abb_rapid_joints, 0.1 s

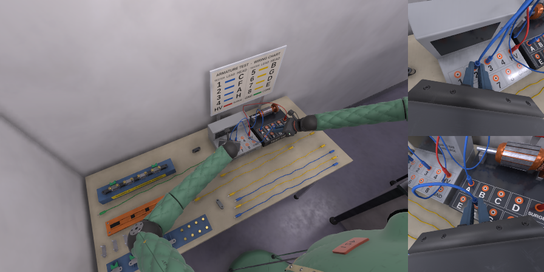R joints 43 80 -85 108 32 -11 40, 647 -506 893, 63 32 -70, 44 -90 -1, 10. L joints 51 16 -86 93 21 -49 46, 737 -232 897, 51 -49 -70, -70 -72 0, 10. Torso joints 892. Base. Camera 280 215 1867, 49 -30 -82, -56 -82 -4
T_ROB_R: MoveAbsJ [43.2,80.0,-84.8,108.0,32.2,-11.1,40.3], vmax, fine, tool0;
T_ROB_R: g_MoveTo 10.4;
T_ROB_L: MoveAbsJ [51.3,15.7,-85.8,92.9,21.1,-49.2,46.0], vmax, fine, tool0;
T_ROB_L: g_MoveTo 10.4;
Set_torso [892.0];
Set_base [0.0,0.0,0.0];

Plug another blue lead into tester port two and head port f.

T_ROB_R: MoveAbsJ [43.0,79.8,-84.7,107.7,32.1,-11.0,40.3], vmax, fine, tool0;
T_ROB_R: g_MoveTo 0.4;
T_ROB_L: MoveAbsJ [51.2,15.6,-85.8,92.7,21.0,-49.1,45.9], vmax, fine, tool0;
T_ROB_L: g_MoveTo 0.0;
